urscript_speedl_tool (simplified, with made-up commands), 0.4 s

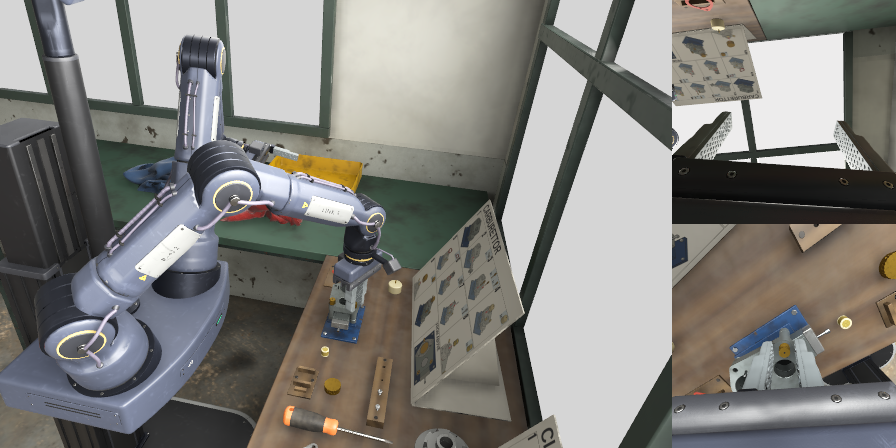R 77 664 805, 0 100 0, -65 0 -76, 22. L -108 527 1213, 97 18 -18, 22 -18 96, 110. Base. Camera 757, 3 50 87, 100 -5 0

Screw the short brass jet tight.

right: speedl(in_tool([-0.002, -0.001, -0.001, -0.01, 0.00, -0.33]), a=5)
right: rq_move(249)
left: speedl(in_tool([0.000, 0.000, 0.000, 0.00, 0.00, 0.00]), a=5)
left: rq_move(0)
set_base([0.000, 0.000, 0.000])
